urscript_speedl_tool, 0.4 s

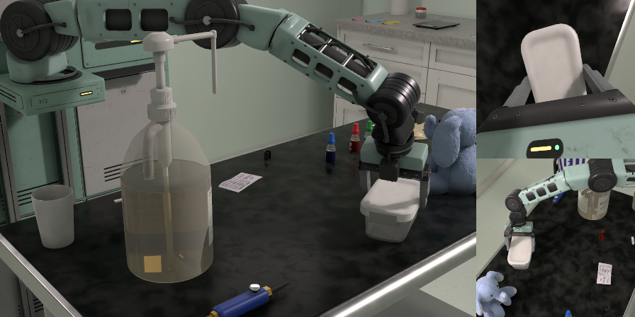R 294 493 1094, 16 93 33, 90 0 -44, 97. Camera 1458, 0 35 94, 100 1 0

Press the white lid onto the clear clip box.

speedl(in_tool([0.000, 0.000, 0.000, 0.00, 0.00, 0.00]), a=5)
rq_move(0)
